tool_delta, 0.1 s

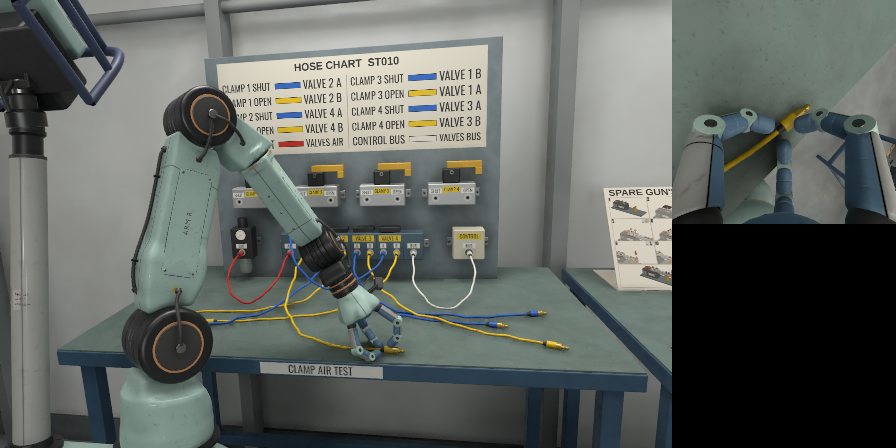R 82 457 912, 49 87 -11, 23 -24 -94, 25, tips 0 -20 132, 18 10 132, -18 10 132. Base. Camera 463, -1 19 98, 100 4 0

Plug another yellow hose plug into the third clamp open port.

R500500500500500500499t500500500i500500500m499499500 B500500500
